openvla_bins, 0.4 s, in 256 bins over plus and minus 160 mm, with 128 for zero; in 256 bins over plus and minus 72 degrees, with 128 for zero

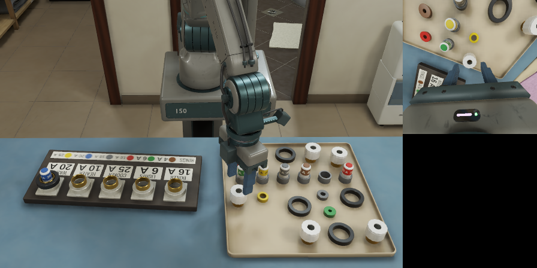R 83 99 865, 0 77 63, 48 55 -68, 51. Base. Camera 710, -1 -77 -64

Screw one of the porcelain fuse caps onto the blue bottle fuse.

128 130 130 128 128 128 118 128 128 128
